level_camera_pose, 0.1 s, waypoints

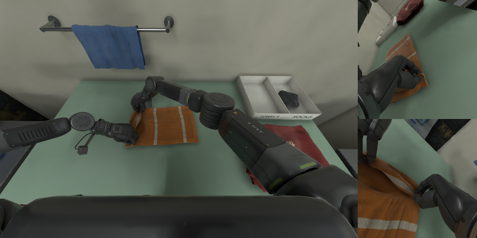R -217 554 422, -4 100 2, -100 -4 4, 0, tips 16 44 122, 19 60 126, 4 57 125, -13 51 122, -28 53 109. L -237 555 227, 6 100 1, -99 6 -10, 0, tips 17 -44 123, 21 -61 126, 4 -57 125, -13 -52 122, -28 -54 110. Base. Head 0 54. Camera 575, 0 83 55, 100 0 0
R446638355496600502400496504000t500500500i500500500m500500500r500500500l500500500 L441639307506600501401506490000t500500500i500500500m500500500r500500500l500500500 B500500500 E500500

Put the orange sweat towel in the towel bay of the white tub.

R446639355496600501400496504000t502518492i501483494m501492496r500501500l500501500 L440639307505600500401505490000t501480490i500519493m501507496r500499500l500499500 E496497
